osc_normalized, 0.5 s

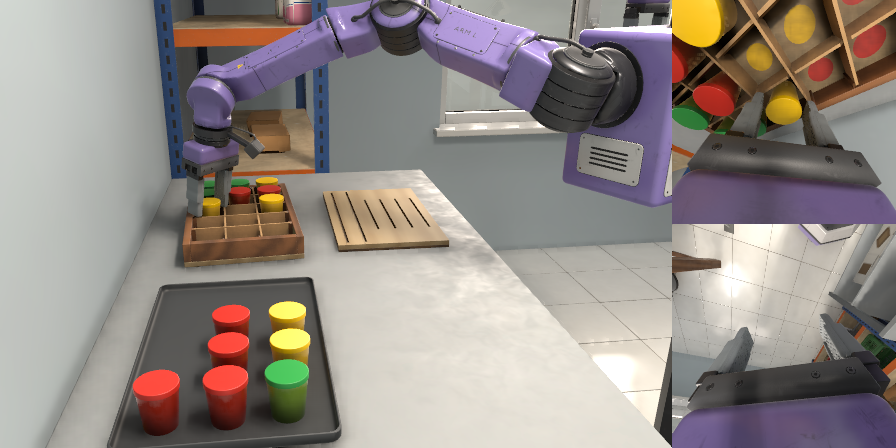R 383 -398 301, 0 0 -100, 0 100 0, 94. L 541 623 59, 16 7 -98, -39 92 0, 56. Base. Camera -525 1014 425, 79 -50 -35, -53 -85 -1

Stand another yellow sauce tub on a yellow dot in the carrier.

[0.000, 0.000, 0.000, 0.000, 0.000, 0.000, -1.00, -0.223, 0.033, 0.292, -0.010, 0.039, -0.001, -0.18, 0.000, 0.000, 0.000]
